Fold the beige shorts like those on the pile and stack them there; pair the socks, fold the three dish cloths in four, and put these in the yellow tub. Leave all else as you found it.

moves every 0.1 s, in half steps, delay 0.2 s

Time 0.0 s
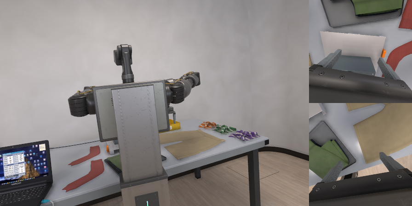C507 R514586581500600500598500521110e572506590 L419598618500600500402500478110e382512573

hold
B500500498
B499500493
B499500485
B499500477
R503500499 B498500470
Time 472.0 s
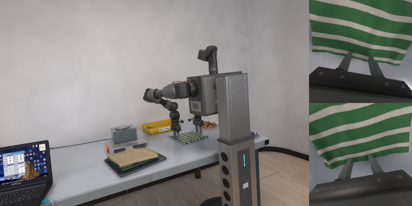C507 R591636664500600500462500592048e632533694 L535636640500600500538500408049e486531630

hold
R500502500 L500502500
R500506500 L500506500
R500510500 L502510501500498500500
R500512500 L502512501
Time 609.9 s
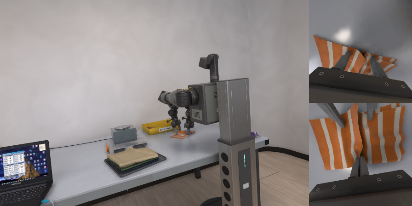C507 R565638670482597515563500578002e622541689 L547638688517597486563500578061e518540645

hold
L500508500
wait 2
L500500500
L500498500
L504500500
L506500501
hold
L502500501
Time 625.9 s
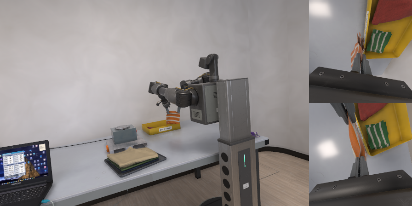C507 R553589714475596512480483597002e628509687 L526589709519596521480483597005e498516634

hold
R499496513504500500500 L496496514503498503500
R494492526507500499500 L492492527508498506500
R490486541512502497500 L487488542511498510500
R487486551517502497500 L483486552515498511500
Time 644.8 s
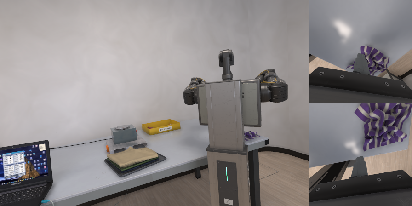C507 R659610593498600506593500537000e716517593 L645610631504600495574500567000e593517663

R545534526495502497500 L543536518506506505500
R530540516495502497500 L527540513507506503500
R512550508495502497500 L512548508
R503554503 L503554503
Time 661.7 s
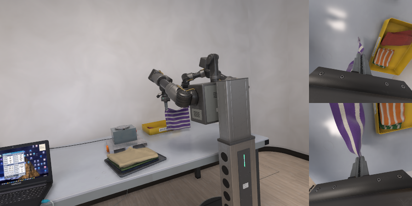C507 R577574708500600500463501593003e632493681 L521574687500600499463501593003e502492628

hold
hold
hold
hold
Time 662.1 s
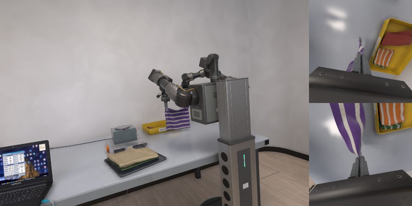C507 R577574708500600500463501593003e632493681 L521574687500600499463501593003e502492628

hold
hold
hold
hold
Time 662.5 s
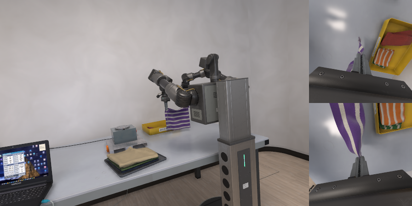C507 R577574708500600500463501593003e632493681 L521574687500600499463501593003e502492628

R500502500 L498502499
R499514502 L492514498
R497528503 L484528497
R499544497 L484542492
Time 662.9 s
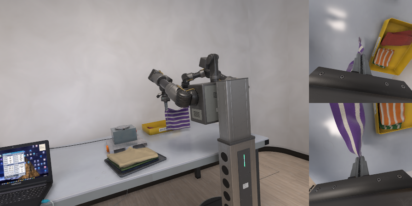C507 R577574708500600500463501593003e632493681 L521574686500600499463501593003e502492628

R505552489 L492550483503500499500
R515552472502500501500 L504554467
R522550457 L513550453
R524544447 L518546447
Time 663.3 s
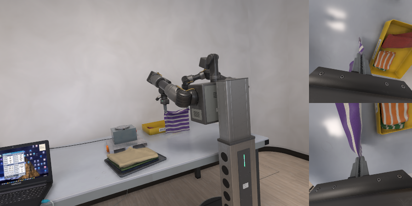C507 R577582708501600499463501593003e632497683 L518582685500600500463500593003e498496628

R524542447 L518542447
R520542448 L520542448e478514490
R518544447 L520542448
R520542448e511518510 L520542448
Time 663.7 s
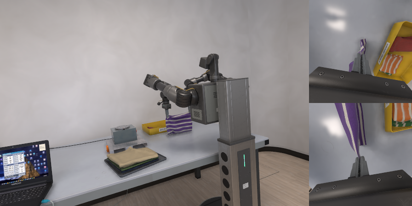C507 R581591699500600501463499593003e639502688 L522591675500600501463499593003e490501626

R522544448e509516509 L522542448
R521544450e507522510 L522544448
R519546449e504528511 L519546449
R519546449 L518548451
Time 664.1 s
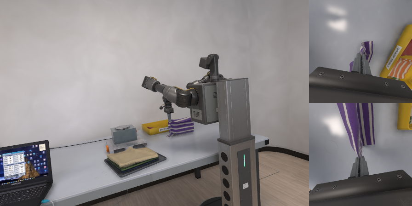C507 R585600688500600501463500593003e641506690 L526600665500600501463499593003e487505624

R518546451 L518546451
R518544451 L518546451
R520546452 L518546451
R520546452 L520546452
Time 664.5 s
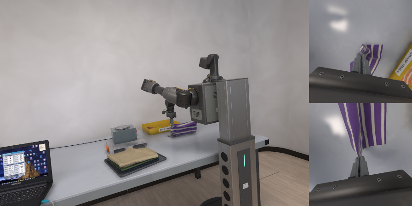C507 R589609678500600500463500593003e641512692 L530610655500600501463500593003e485511625

R518546451 L520546452
R519546449 L519544449
R520544448 L520542448
R520540448e480530500 L521540446e510530516
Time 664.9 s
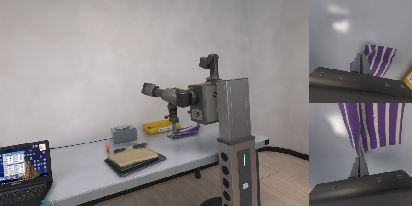C507 R593620667500600500463500593003e639521693 L534620644500600501463500593003e484520628

R521536446e474530494 L521538446
R522534442e472534494 L522536442
R523534445e474536494 L521534446
R514536465e480536495 L513536467
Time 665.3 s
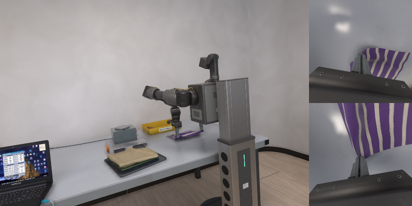C507 R597627658500600500463500593003e635526693 L538627634500600501463500593003e486525630

R505540489e491536500 L505538489
R497534512 L495532511
R492522523 L491522520
R493512515 L493514515
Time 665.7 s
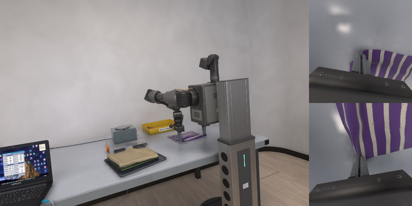C507 R600635650500600500463500593003e631534692 L541635627500600501463500593003e489533633

R497502505
hold
hold
hold
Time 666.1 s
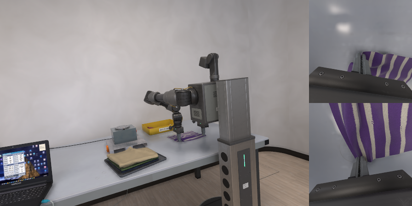C507 R599638653500600500463500593003e632536692 L539638630500600500463500593003e488536632

L501502498
R502502496 L502504496499502502500
R503506493 L503504495
R504508491 L503506493
R503506493
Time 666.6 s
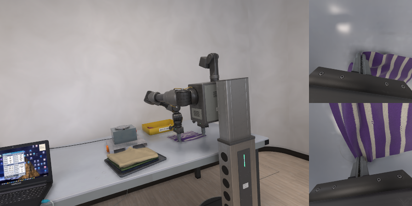C507 R599638653500600500463500593003e632536692 L539638630500600500464500593003e488536632

R503504493 L501504494
R503502495
L499502497
hold
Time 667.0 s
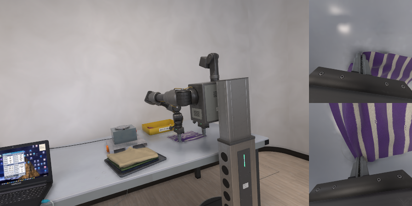C507 R600638651500600500463500593003e632537692 L540638629500600500464499593003e489536633

hold
R503502495498500499540 L501502494498500499540
R507502485497500501540 L505502485498498499540
R508500477499500502540 L508502477498498499540
R510500474500500500537 L510502474500500500534
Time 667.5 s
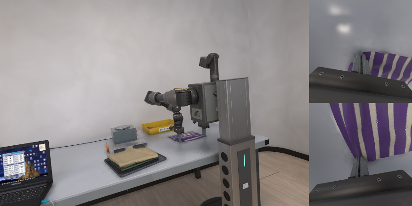C507 R600638651500600500463500593003e632537692 L540638628500600500464500593003e489536633

R507502479 L507502479500500500500
hold
R501500498 L499502497
hold
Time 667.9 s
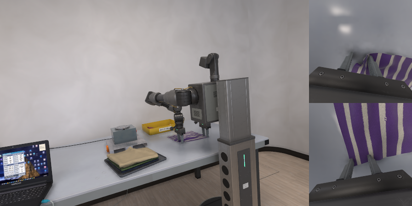C507 R602638646500600500463500593044e630538691 L542638623500600500463500593044e490538634

hold
hold
L500502500
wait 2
R500486500500502500504 L500486500500500500504
R499470502 L499470502
R496454509502500501500 L498454508
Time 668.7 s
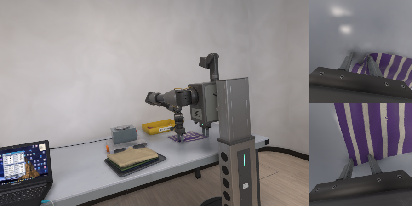C507 R602638646500600499463501593044e630538691 L542638623500600500463500593044e490538634

R492450518500498500500 L497448512499498502500
R483454536500496500500 L489452524
R477464553 L481462535500498500500
R474480561500498500500 L475478544500496500500
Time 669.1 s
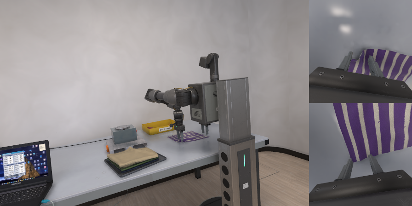C507 R601629649500600500463500593048e632529692 L541629625500600500463500593048e489527633

R472492560500496500500 L474492547
R472502560500496500500e514492504 L471504553500496500500e481492484
R474504561500496500500 L469508556500496500500
R479506550 L475510548500496500500
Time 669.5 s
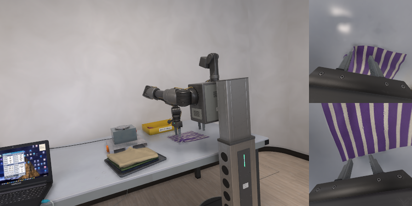C507 R596626659500600500461500592048e636526693 L537625632500600500461500592048e486524629

R485506537502498501500 L481510535
R491506520502498501500 L489506519
R497502507
hold
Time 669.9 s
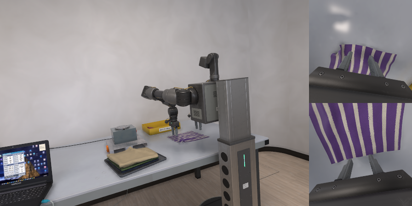C507 R592627669500600500459500591048e638526694 L532627642500600499459501591048e483524628

hold
hold
R500510500 L500510500
R500522500 L499522497
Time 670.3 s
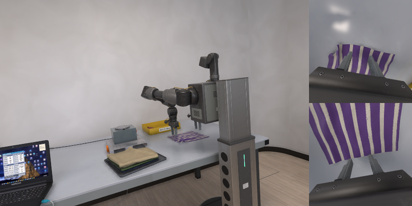C507 R591627670500600500459500591048e638526694 L531627643500600500459500591048e483524627

R500538500 L499536497
R500544500 L498542499
R500538500 L498540499
R500526500 L498528499
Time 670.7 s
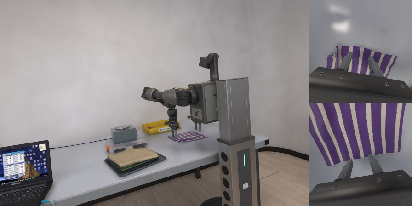C507 R591631670500600500459500591048e637529694 L531631643500600499459500591048e483528628

R500514500
hold
L500500500
hold
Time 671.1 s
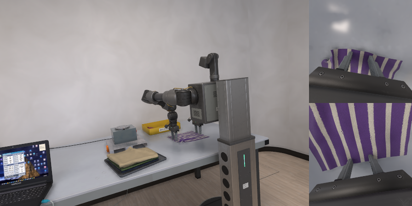C507 R591637670500600500459500591048e636534694 L531637642500600499459500591048e483533628

hold
R500502500 L500502500
R500506500 L500508500503498499500
R500510500 L500512500
R500512500 L498514499
R500510500 L498512499
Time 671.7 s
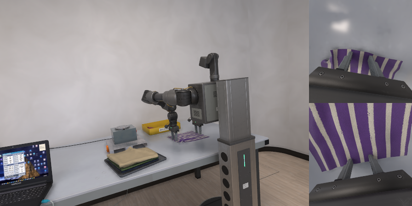C507 R591638670500600500459500591048e636535694 L531638643500600500458500591048e483534628

R500510500 L498510499
L498508499
R500508500 L498506499
R500506500
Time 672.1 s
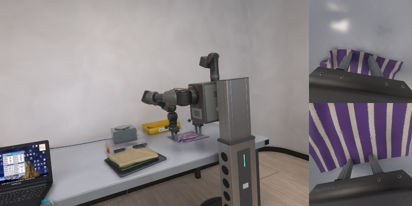C507 R591638670500600500459500591048e636536694 L531638643500600501458500591048e482535628

hold
R500504500
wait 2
R500506500500500500490 L498506499500500500490
R500506500500500500490 L498504499500500500490
R500504500500500500490 L498504499500500500490
L500506500500500500490
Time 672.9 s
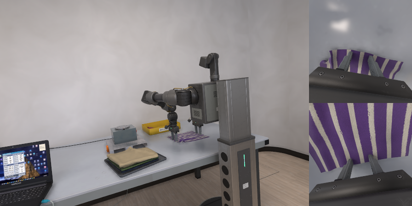C507 R591638670500600500459500591048e636536694 L531638643500600501458500591048e482535627

R500506500500500500490 L500506500500500500490
R500506500500500500490 L500506500500500500490
R500506500500500500490 L500504500500500500490
R500504500500500500490 L500504500500500500490
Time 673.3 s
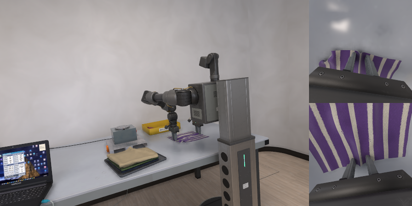C507 R591638670500600500459500591028e636536694 L531638642500600501458500591028e482535627

R500506500500500500491 L499506502500502500491
R499506502500500500491 L499506502500500500491
R500506500498500499495 L500506500500500500495
hold
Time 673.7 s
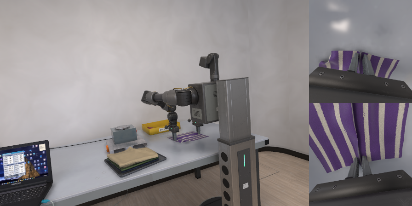C507 R591638670500600500459499591009e636536694 L531638642500600501458500591009e482535627

hold
L499504502
R500504500
L499506502
R500506500
hold
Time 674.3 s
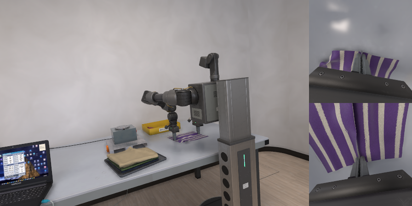C507 R591638670500600500459500591003e636536694 L531638642500600501458500591003e482535628

L499504502
hold
hold
L499506502
hold
hold
hold
L499504502
hold
hold
L499506502
R500504500
hold
R500506500
L499504502
hold
hold
R500506500500500500500 L499506502
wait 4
L499504502
hold
hold
L499506502
R500504500
hold
R500506500
hold
L498504499
hold
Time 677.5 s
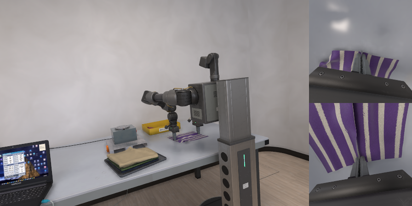C507 R591638670500600500459500591003e636536694 L531638642500600501458499591003e482535627

L499506502
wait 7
L499504502
hold
hold
R502490501 L498490499
R502474501 L498474499
R499452502500498500500 L499452502
R500438500 L500438500
